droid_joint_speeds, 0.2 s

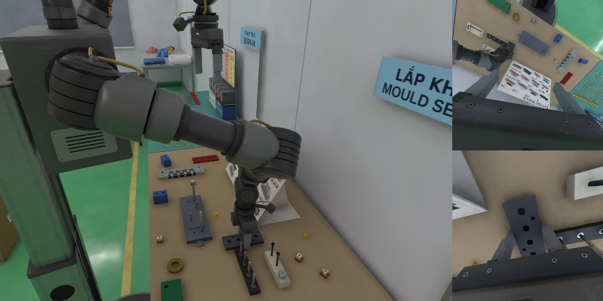R joints 68 17 -120 84 -51 -17 -12, 446 -167 16, 0 0 -100, -21 -98 0, 54. L joints 151 -4 -119 107 -37 48 -147, 388 -21 558, 0 0 -100, -6 100 0, 110. Torso joints 914. Base. Camera 80 -771 728, 39 80 -46, 90 -44 0

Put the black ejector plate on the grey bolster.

[0.29, 0.12, 0.10, 0.51, -0.29, -0.03, 0.33, 0.63, -0.33, 0.27, -0.19, 0.59, -0.05, -0.70, 0.44, 0.00, 0.002, 0.000, 0.000, 0.00]
